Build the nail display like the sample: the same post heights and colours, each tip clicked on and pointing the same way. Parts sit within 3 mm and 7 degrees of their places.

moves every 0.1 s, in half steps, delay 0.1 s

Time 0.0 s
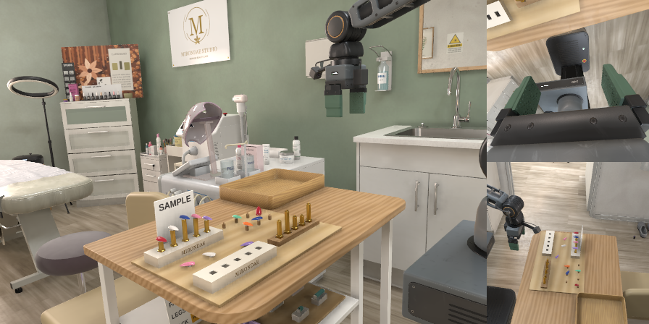C511 R560516475499600501571500571094e609452407

hold
B505500500
B518500500
B533500500
B542500500
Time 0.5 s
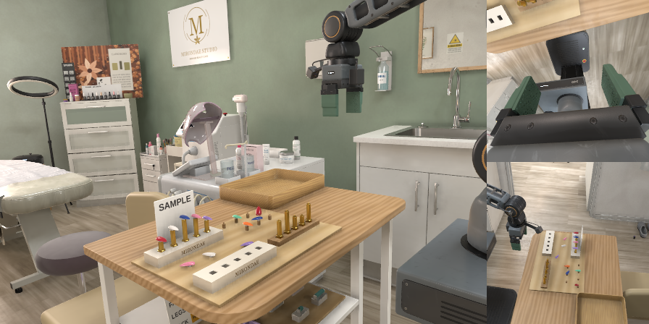C511 R556515478499600501571500571094e607452410

B541500500
B530500500
B514500500
hold
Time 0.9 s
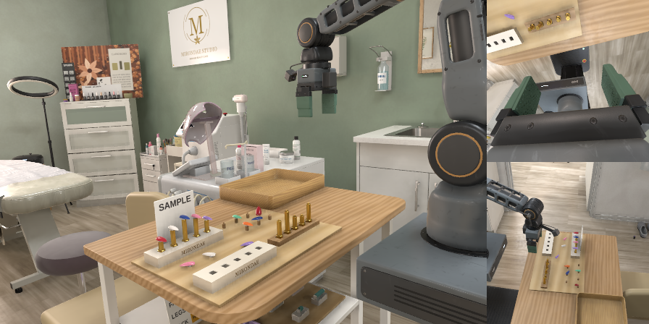C511 R545516490499600500571500571094e595452421

hold
hold
hold
hold
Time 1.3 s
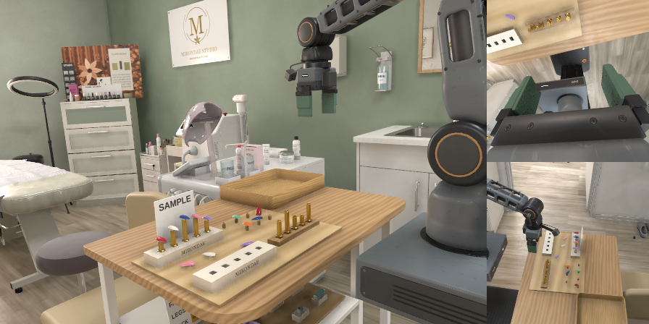C511 R545516489499600501571500571094e594452422

hold
hold
R494512497500500500460
R488528495500500500460
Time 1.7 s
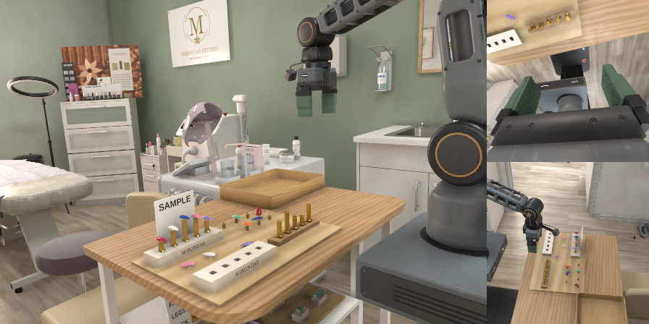C511 R545516489499600501571500571094e594452422

R481548491500498500460
R473566488
R465584484500496500500
R460596482500496500460
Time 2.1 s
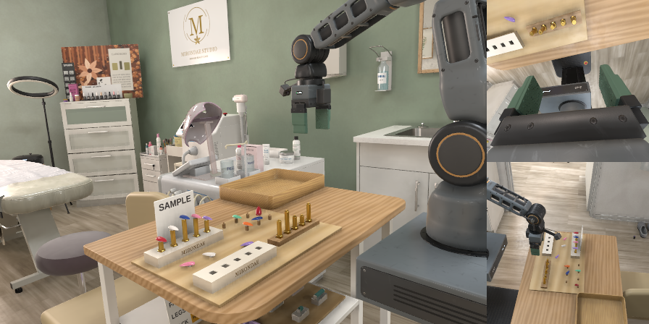C511 R540528487499600501570500571082e592452424

R458602480500496500460
R458604480500496500460
R458602480500496500465
R458598480
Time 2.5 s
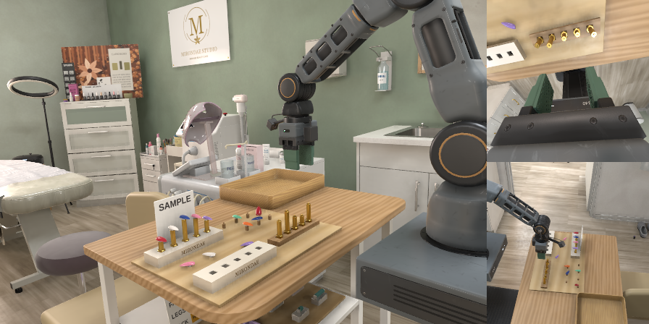C511 R532548483500600500568500573051e583455431

R463588484500498500500
R468574487
R478552491499498501500
R487532493
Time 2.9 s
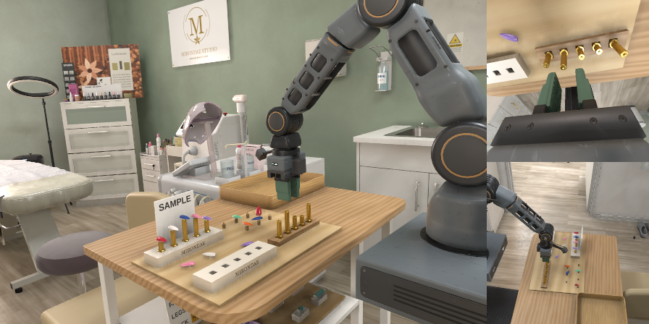C511 R523568480501600500567499574025e571461439

R494514497
R499504499
hold
hold
R501508501
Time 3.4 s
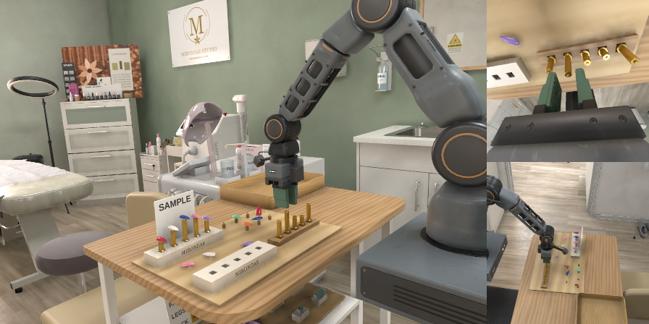C511 R522571479500600500566500575025e568463440

R503518500
R501526499
R500530500
R500528500
